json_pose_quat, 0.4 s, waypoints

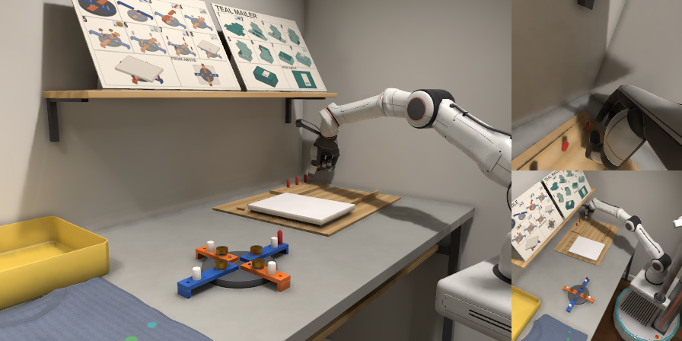R 928 -140 41, 19 17 -97, 65 -76 -1, 9, tips 25 45 155, 25 89 156, 9 62 105, -14 57 94, -30 55 84. Base. Camera -278 972 358, 81 -56 -18, -57 -82 0
{"arm": {"position": [0.928, -0.140, 0.041], "rotation": [0.048, -0.931, -0.341, -0.120], "gripper": 0.009, "thumb": [0.025, 0.045, 0.155], "index": [0.025, 0.089, 0.156], "middle": [0.009, 0.062, 0.105], "ring": [-0.014, 0.057, 0.094], "little": [-0.030, 0.055, 0.084]}, "base": [0.000, 0.000, 0.000]}

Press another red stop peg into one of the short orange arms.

{"arm": {"position": [0.944, -0.126, 0.029], "rotation": [0.043, -0.932, -0.338, -0.121], "index": [0.024, 0.088, 0.157], "ring": [-0.014, 0.058, 0.093]}}
